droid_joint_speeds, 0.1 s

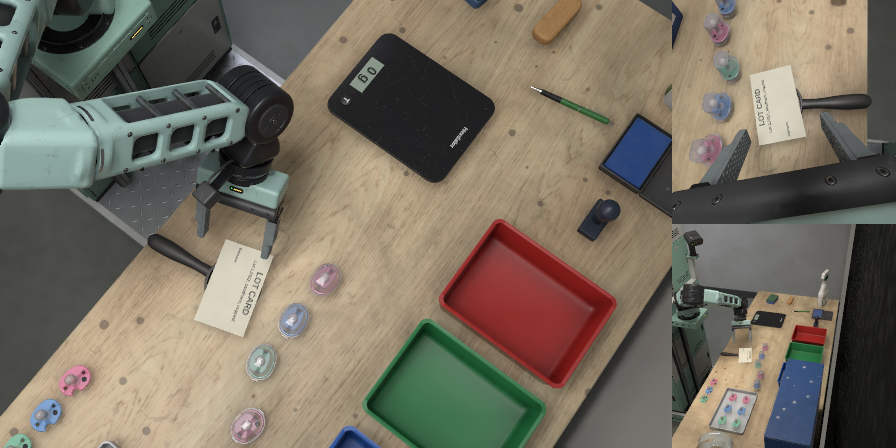R joints 54 56 73 134 85 -84 149, 611 -229 79, 18 -54 -82, -95 -31 0, 84. Torso joints 721. Camera 877 -350 1102, -16 21 -97, 80 60 0

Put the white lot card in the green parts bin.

[-0.16, 0.16, -0.25, -0.08, -0.23, 0.00, 0.12, 0.23, 0.000]
